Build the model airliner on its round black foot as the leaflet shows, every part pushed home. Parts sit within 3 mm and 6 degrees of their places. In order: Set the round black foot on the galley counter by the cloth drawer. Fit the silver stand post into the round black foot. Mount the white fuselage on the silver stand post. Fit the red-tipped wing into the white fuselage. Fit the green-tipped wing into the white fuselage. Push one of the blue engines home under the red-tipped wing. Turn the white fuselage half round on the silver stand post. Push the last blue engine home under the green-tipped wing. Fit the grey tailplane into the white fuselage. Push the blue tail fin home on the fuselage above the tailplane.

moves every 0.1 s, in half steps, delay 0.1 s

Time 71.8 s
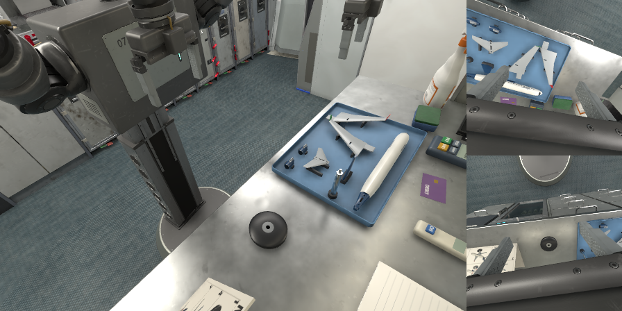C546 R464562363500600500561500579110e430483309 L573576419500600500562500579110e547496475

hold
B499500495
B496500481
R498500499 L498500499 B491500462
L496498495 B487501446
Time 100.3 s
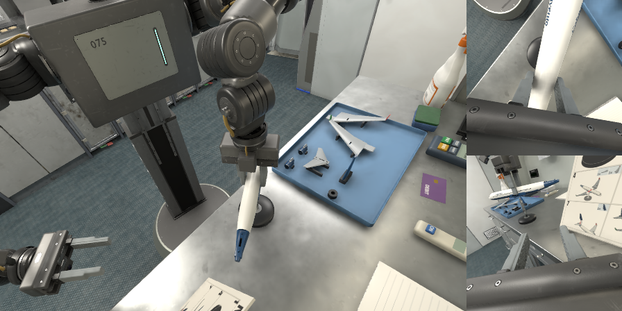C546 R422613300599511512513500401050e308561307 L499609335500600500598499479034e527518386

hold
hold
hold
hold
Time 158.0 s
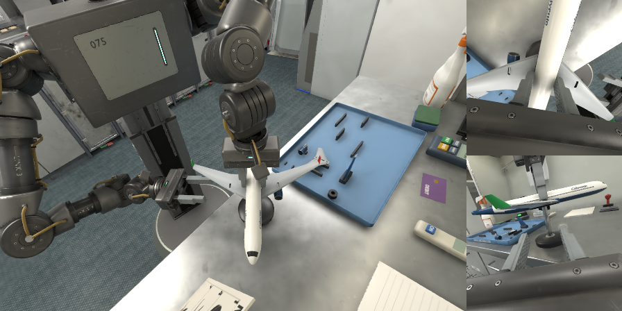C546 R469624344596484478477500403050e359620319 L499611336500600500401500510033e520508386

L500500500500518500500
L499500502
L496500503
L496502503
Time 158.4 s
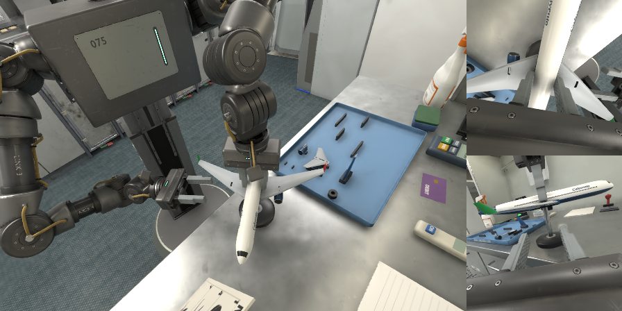C546 R470624344596484478478500403050e359620319 L499612335500600500402500520033e521509385

hold
hold
L496502503502500501517
hold
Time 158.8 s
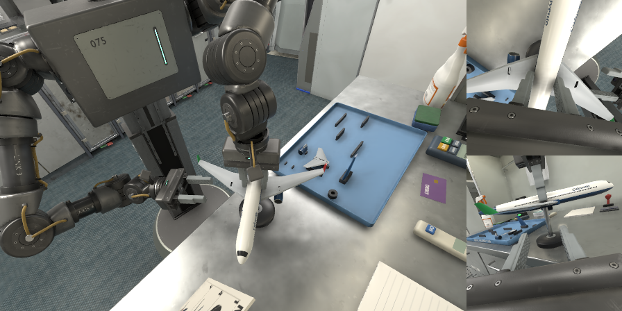C546 R470624344596484478478500403050e359620319 L499612335500600500402500520033e521510385

hold
L496502503500500500500
hold
hold
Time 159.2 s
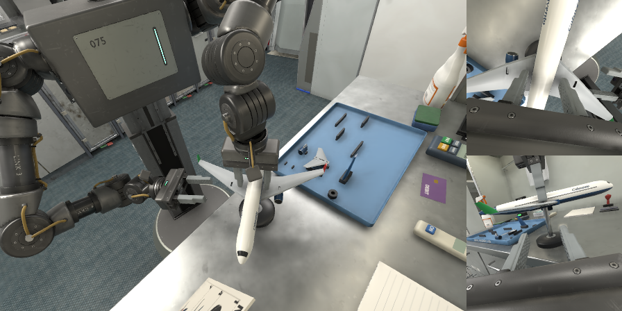C546 R469624344596484478477500403050e359620319 L499612336500600500402500520050e521510385

R500500496500500500503 L502492501
R498498490 L500478500
R494496477501500503500 L510462512500504500500
R491496461 L526452532499510502500
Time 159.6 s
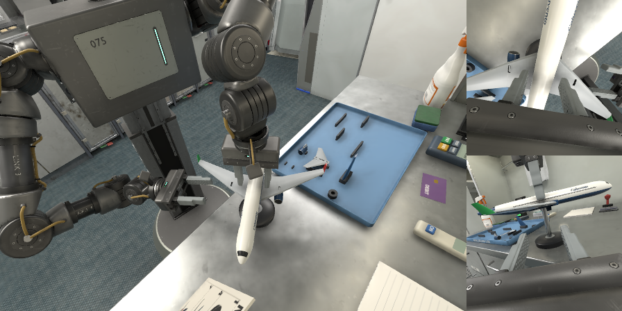C546 R469624343596484478478499403053e359620319 L499610336500600500402500521050e521509386

R490494445502498505500 L550452560501518503473
R493494433501496507500 L573462588500524504500e573470588
R501490430 L587474605502530505500e590488604
R515492442502498505500 L593482610500532504500e599508616
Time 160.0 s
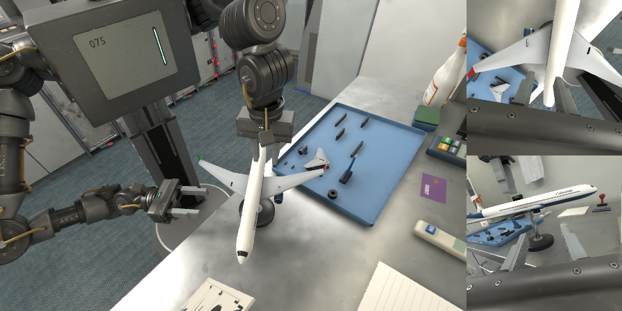C546 R467622332597488479479500402053e355613312 L509601348498600500405498533025e529502397

R532492460 L589502606500532504500e591524611
R544494476 L581536599500530504500e588554599
R550494486 L576570592500528504500e580576583
R552494487 L572588586500528504500e576592579
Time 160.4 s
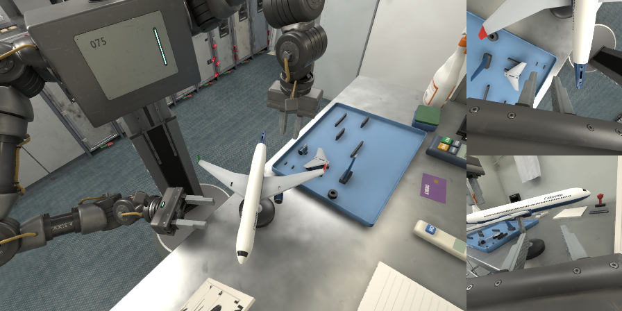C546 R474621325597490480480500402053e357607307 L525604368495600500414495551023e547506418

R544494489 L569590579501526503500e563590574
R532496494 L561582573499524502500e550588572
R517498498 L547566561499518502500
L530544541499512502500
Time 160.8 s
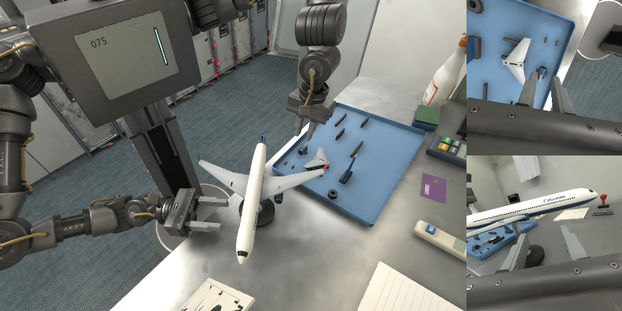C546 R481621323597490480480500402053e364607306 L537619381493600501423494564023e560523433

L517524523500506500500
hold
R499500497
hold
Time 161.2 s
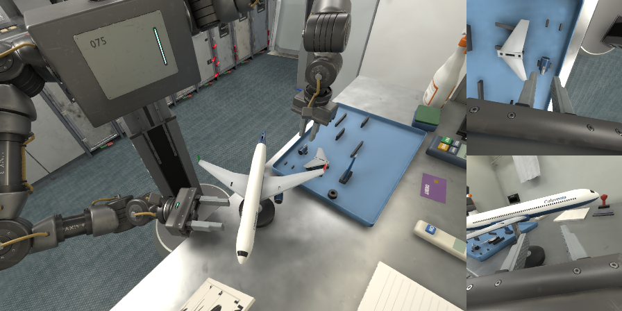C546 R482620323597490480480500402053e365607306 L541625387492600500427494568023e563529439

hold
L499510502
L499522502502502501500
L499536502
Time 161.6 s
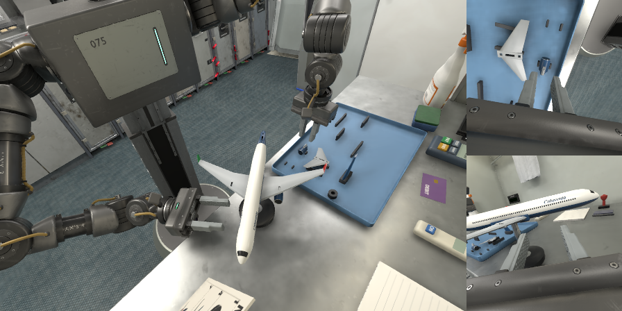C546 R482620323597490480480500402053e365607306 L541625387492600500427494568023e563529439

L500542500
L499540502
L499532502
hold
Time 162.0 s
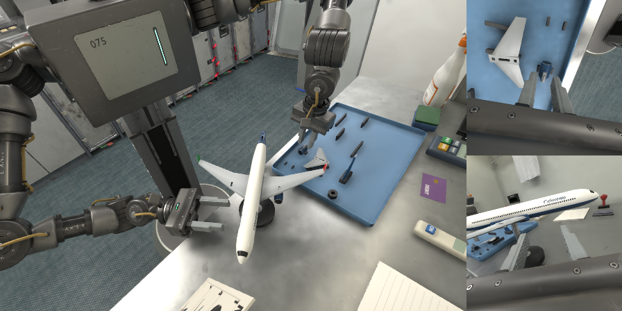C546 R482620323597490480480500402053e365607306 L541634387491600502428493569023e563533437

L500506500501500498500
hold
L500500500500500500476
hold
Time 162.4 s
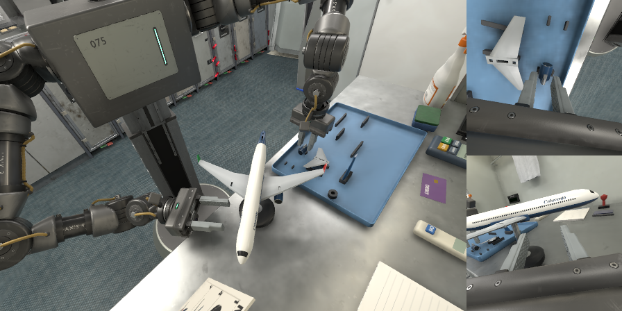C546 R482620323597490480480500402053e365607306 L541635387492600502428493569023e563535436

hold
hold
hold
hold
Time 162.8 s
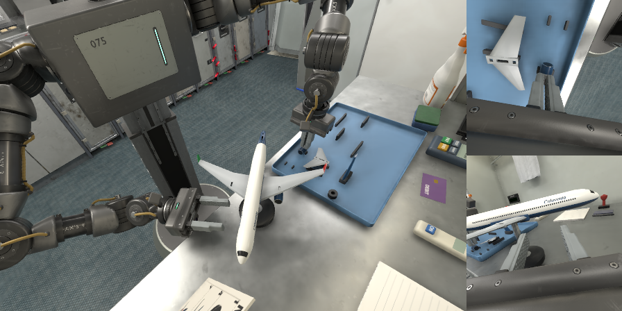C546 R482620323597490480480500402053e365607306 L541635387492600502428493569005e563535436

hold
hold
L499488502
L498474499
L489454490501498498500
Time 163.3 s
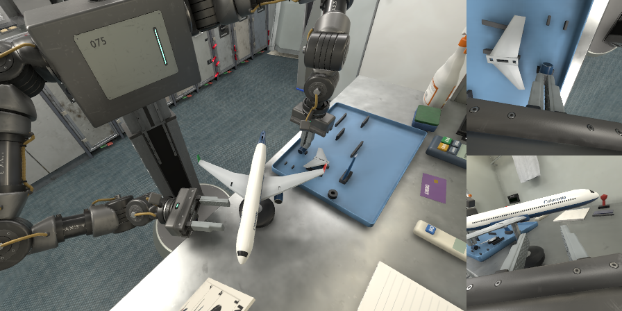C546 R482620323597490480480500402053e365607306 L541634387492600502428493569005e563535437

L476438476501494498500
L456424454501488498500
L439418436501484498500e467440438
R498500499 L428416426502482496500
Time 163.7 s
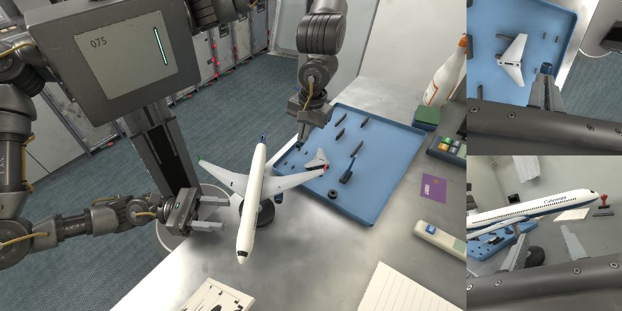C546 R482620323597490480480500402053e365607306 L536622382493600501424494565005e562528434

L424416421502482496500
L424416421502480496500
L425422424502480496500
L422434420502480496500
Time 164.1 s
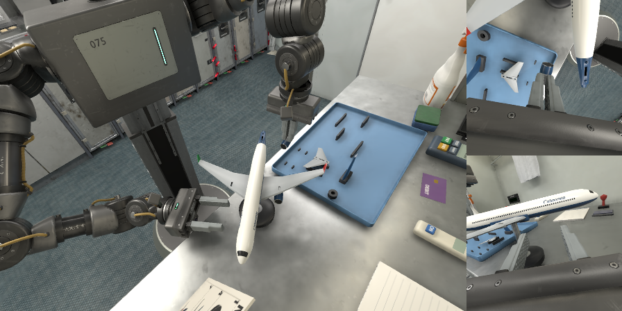C546 R482620323597490480480500402053e365607306 L522606367495600502416495555005e553517419

L420450417502480496500
L414470410502478496500e422476409
L411486408502476496500e412484406
L407502406500476496500e400486407
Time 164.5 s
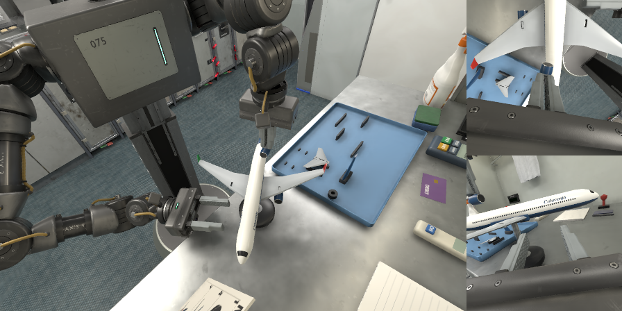C546 R482620323597490480480500402053e365607306 L506597351497600503409496542005e539510403

L409514407500478496500e398500410
L413530409499478497500e399518413
L419546414499480497500e408542417
L434556431499482497500
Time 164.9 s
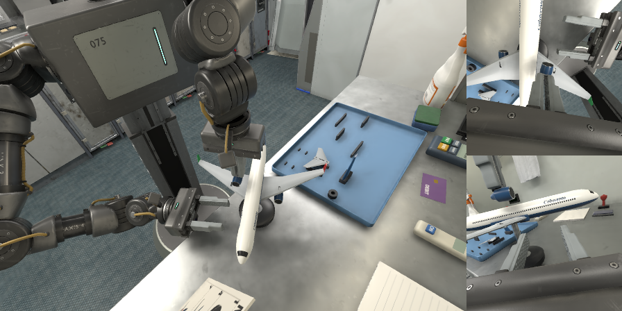C546 R482620323597490480480500402053e365607306 L489601333499600504404498528005e520510384

L454558451499488497500
L477556474
L493550492498498499500
L502542501
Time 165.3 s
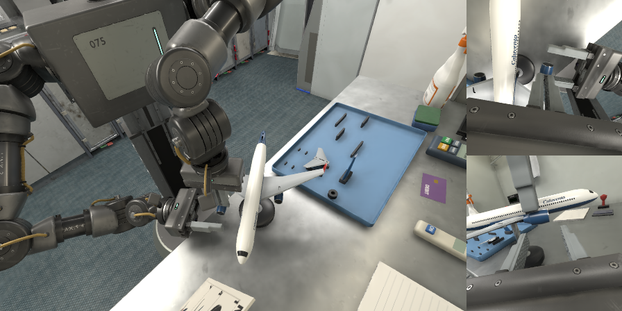C546 R482620323597490480480500402053e365607306 L481611324501600504402500521005e508519374

L501532503
L500518500
hold
hold
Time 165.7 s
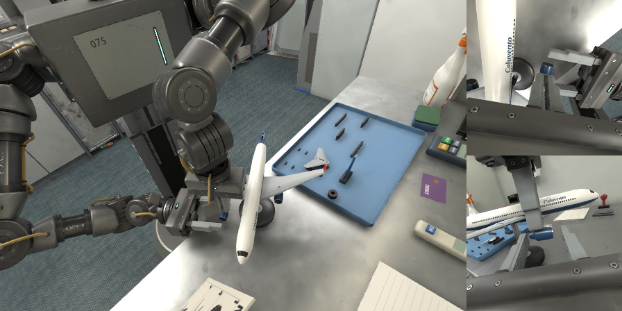C546 R482620323597490480480500402053e365607306 L481617324501600503402500521005e508523372

hold
hold
hold
R503500504
R505498507500498500460
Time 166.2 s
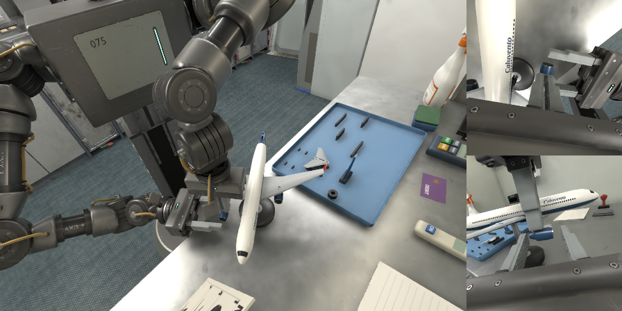C546 R482620323597490480480500402053e365607306 L481617324501600503402500521005e508524372

R505498507500498500460
R503498504500500500460
R500500500500500500460
hold
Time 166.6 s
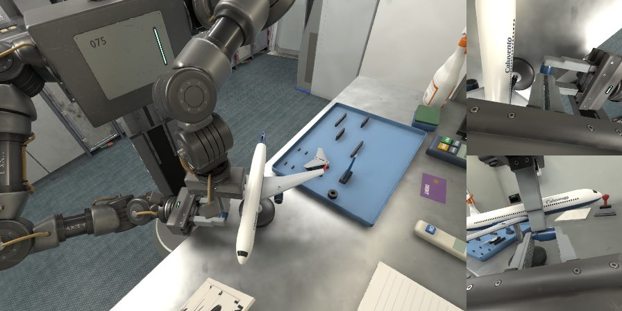C546 R483620324598490480480500402035e365607306 L481617324501600503402500521005e508524372

L500500500
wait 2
L501500503500500500513
hold
L500500500
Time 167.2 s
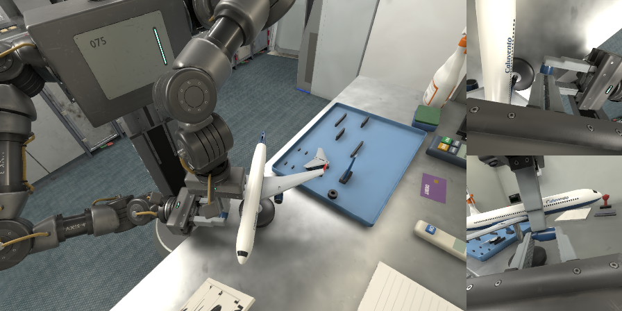C546 R483620324598490481480500402035e365607306 L481617324501600503402500521005e508524372

L500500500
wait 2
L500496500
L500488500
L499476502
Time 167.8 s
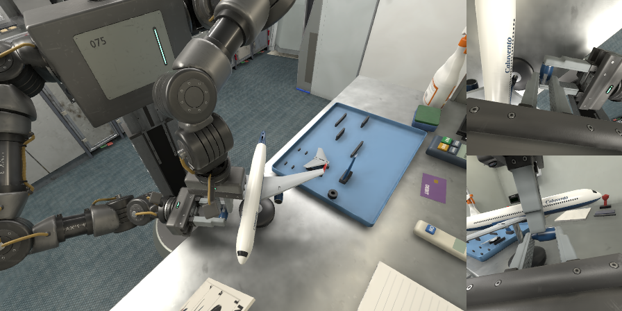C546 R483620323598490480480500402035e365607306 L481617324501600503402500521018e508524372

L502462505
R504500514 L506462519498500499482
R512502533498500499500 L514470537497500501500
R519502551496500498500 L518484555497500501500
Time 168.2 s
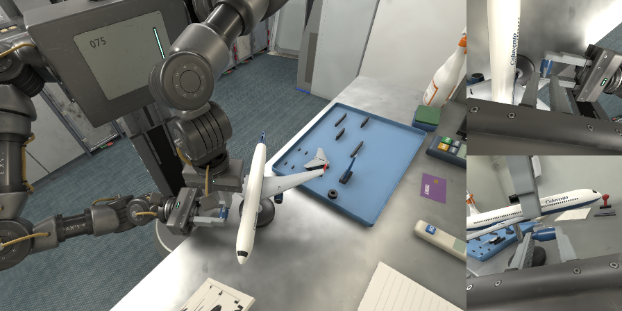C546 R483620323598490480480500402035e366607307 L481612325501600503402500521018e509519374

R522502557494500499500e536528526 L523492560497500501500
R519502553494500499500e534526525 L519496551497500501500
R514502541 L512498533
R508502527498500499500 L504500518
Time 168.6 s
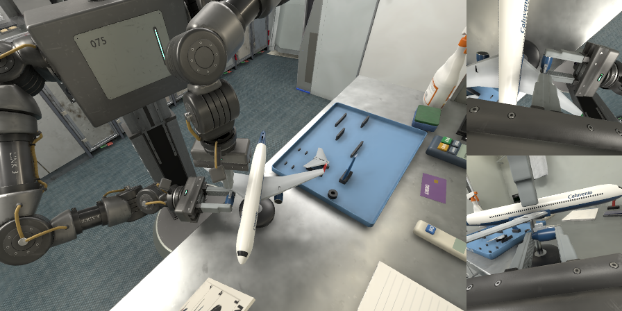C546 R486620334597488481480497402035e371612311 L485609336500600500402500521000e519517381

L501500507500500500500
hold
hold
hold
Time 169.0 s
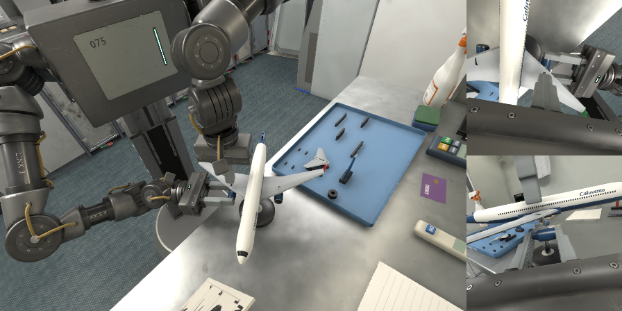C546 R487621337597488481480496402035e373614313 L485609338500600500402500521000e522516382

R502498501498500495500 L499502502
R500496500497500492500 L499506502
R502496501498500490500 L500508500
R500496500499498493500 L500510500
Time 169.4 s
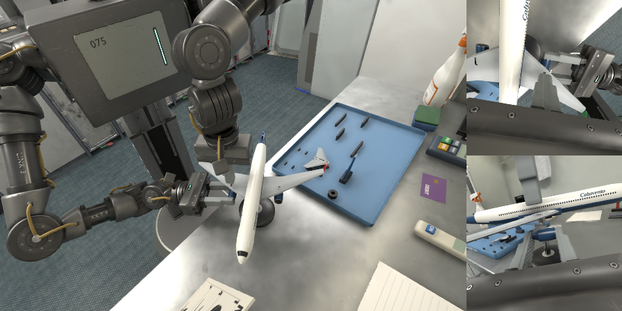C546 R488621337597485481480496402035e374615314 L485609338500600500402500521000e522517382

R502496501 L500510500
R500496500501500498500 L500510500
R500494500 L500508500
R500494500 L500506500
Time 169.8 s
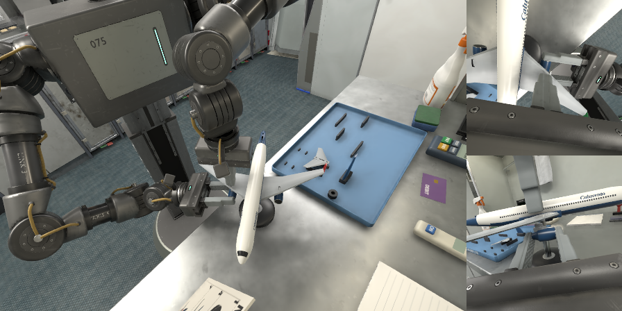C546 R488620337597482482481496402035e374616314 L485611338500600500402500521000e522518382

R500492500
R500492500 L500502500
hold
hold
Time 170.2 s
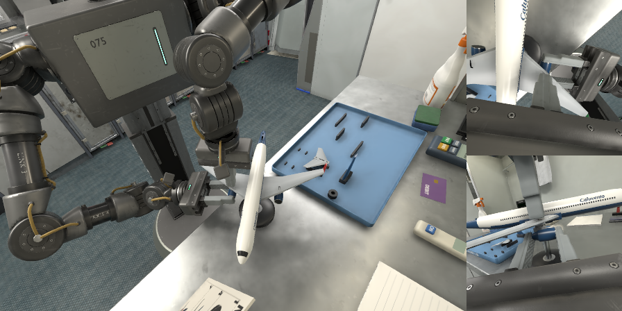C546 R488618337596482481480497402035e374615314 L485612338500600500402500521000e522519382

hold
R500494500 L502506501
R500488500 L502514501
R500482500 L500520500
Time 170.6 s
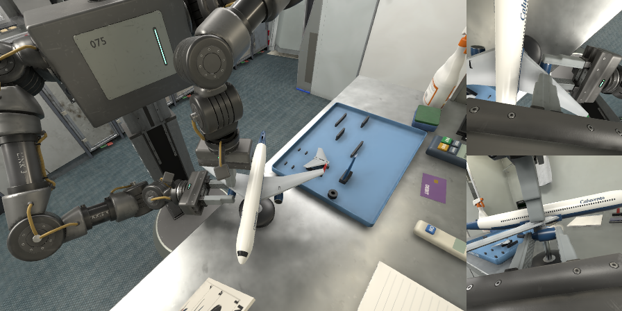C546 R488618337597482481480497402035e374615314 L485612338500600500402500521000e522519382

R500476500 L500524500
R502474501 L502526501
L502524501
R502488501 L502512501
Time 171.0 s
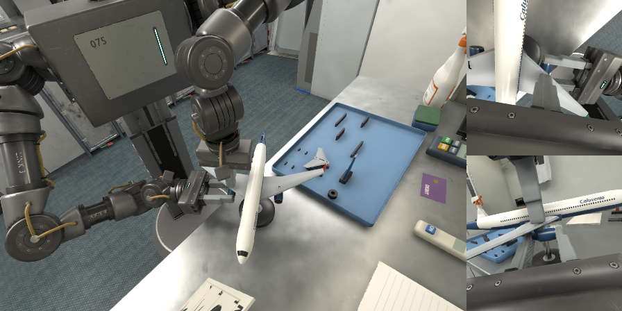C546 R488618337597485481480497402035e373615313 L485613338499600500402499521000e522519381

R502498501 L502498501
R502500501 L502494501
R500502500 L500494500
L499494502
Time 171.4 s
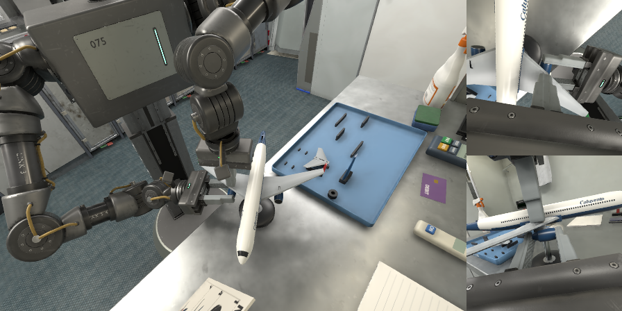C546 R488618337597482481480497402035e373615314 L486612338500600501402500521000e522519382

hold
hold
hold
R500502500498500499515
hold
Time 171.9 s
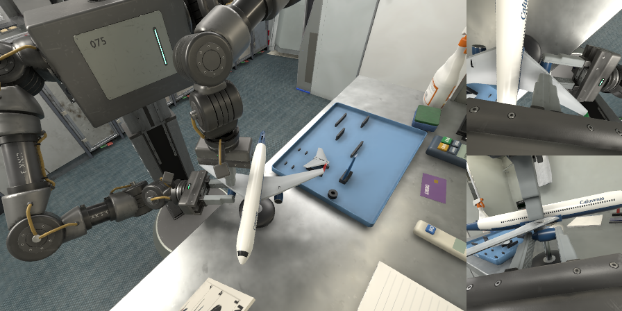C546 R488618337597482481480497402035e373615314 L485611338500600500402500521000e522518382

hold
hold
R499500502 L500498500
R495502502 L500488500
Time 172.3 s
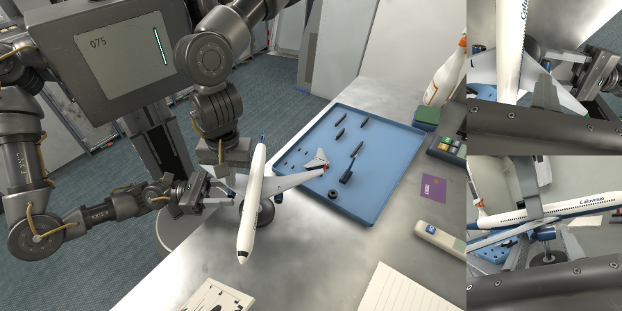C546 R488618337596481481480496402050e373615314 L485611338500600500402500521000e522518382

R489506503 L502474501499496502500
R477514506 L516460508499482502500e513470523
R466520509 L532452517499462502540
R451520511e463504501 L555456529498436504540
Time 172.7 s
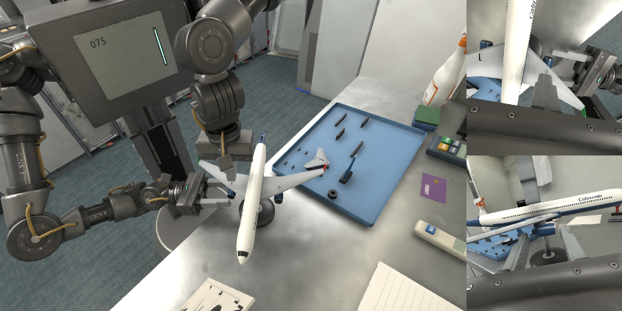C546 R485620338597481481480496402050e372616315 L487606339499600500401499514000e523516384

R442516512 L570466539497418505540
R440516511 L582480546496406507540
R449512511 L585488545496404507540e571498576
R461510509 L585494545498404508500e563494578
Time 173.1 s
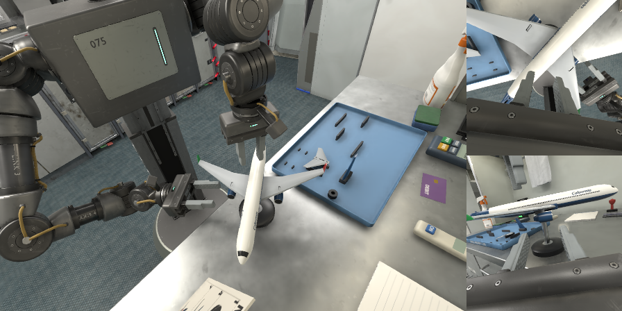C546 R475623339596481481480496402050e364617315 L498600345497600497405496468032e535513395

R475504505500500500500 L583498544500406509500e556498577
R487502502 L580506545500404509500
L583516544502404510500
L581532543501404512500
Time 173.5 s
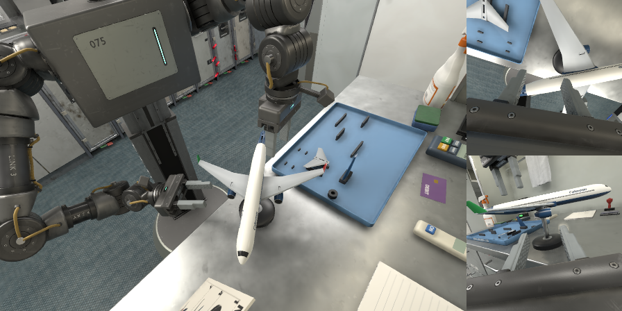C546 R470624341597482481480496402050e359617316 L516600355494600493450491414058e547514410

L582544541502404513500
L580560542502404513500e546554567
L580568542502404513500
L577572543504404514500
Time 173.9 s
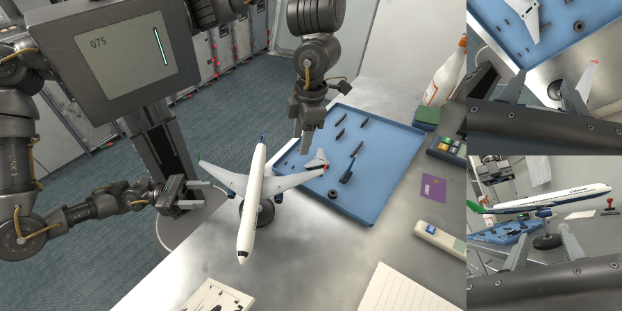C546 R470624341597482481480496402050e359617316 L532609362491599489512490401058e557523424

L577572543503406515500
L571566537503416515500
L562558533502428513500
L542540522503448508500
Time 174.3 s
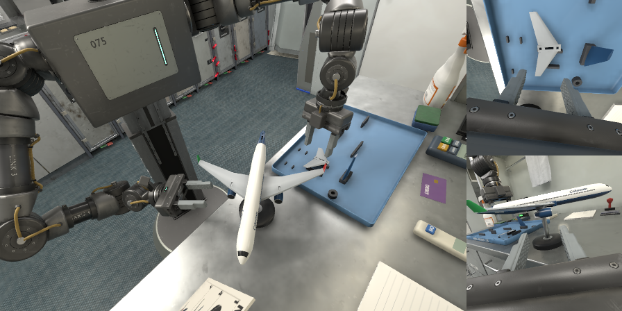C546 R470624341597482481480496402050e359617316 L546623370489598486566497425058e563535436

L527524514502466505500e503514515
L511510506501484503500
R498500499
hold
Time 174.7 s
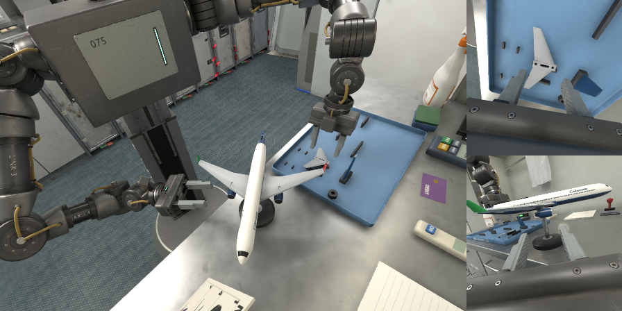C546 R470624341597482481480496402050e359617316 L551627373488598484580500440058e565539441

hold
L500510500
L497522501501502503500
L497536501
L497542501
